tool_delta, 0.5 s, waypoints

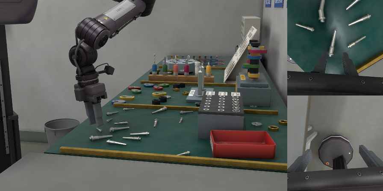R -489 307 808, 0 100 0, -99 0 -13, 110. L -152 341 1101, 14 99 -1, 63 -9 -77, 34. Base. Camera 1311, 0 23 97, 100 1 0

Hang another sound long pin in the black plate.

R500500500 L479490521509495518500 B500500500
